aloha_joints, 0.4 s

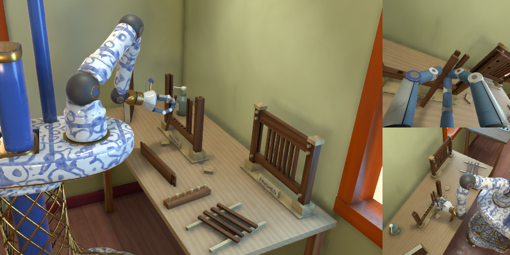R joints -44 57 19 122 54 -86 83, 465 320 930, 96 4 -27, 2 -100 -7, 10, tips 0 -17 147, 7 8 144, -8 8 144. Torso joints 592. Base. Camera -12 -1296 1635, 30 85 -44, 95 -32 4
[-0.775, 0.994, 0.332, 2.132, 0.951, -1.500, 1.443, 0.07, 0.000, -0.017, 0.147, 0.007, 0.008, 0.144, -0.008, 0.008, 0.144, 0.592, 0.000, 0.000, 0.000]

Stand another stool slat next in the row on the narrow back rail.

[-0.807, 1.076, 0.162, 2.061, 0.689, -1.599, 1.437, 0.00, 0.000, -0.006, 0.142, 0.003, 0.002, 0.141, -0.004, 0.002, 0.141, 0.592, 0.000, 0.000, 0.000]
